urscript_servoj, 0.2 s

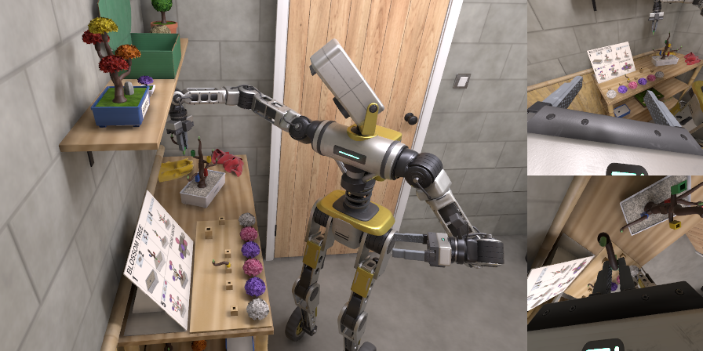R joints 32 102 -30 70 -77 98 53, 286 -639 343, -1 9 -100, -98 -20 0, 14. L joints -10 40 41 122 -58 87 -67, 327 275 384, 35 -92 -19, -91 -28 -31, 110. Torso joints 476. Base. Camera 1139 466 1034, -67 -54 -51, -64 77 3
servoj([0.5499, 1.7721, -0.5229, 1.2200, -1.3461, 1.7134, 0.9320]) # right
rq_move(223) # right
servoj([-0.1691, 0.6940, 0.7140, 2.1235, -1.0042, 1.5102, -1.1641]) # left
rq_move(0) # left
set_torso([0.476])
set_base([0.000, 0.000, 0.0000])

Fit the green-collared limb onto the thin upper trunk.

servoj([0.5688, 1.8119, -0.6273, 1.0746, -1.3081, 1.6915, 0.7357]) # right
rq_move(255) # right
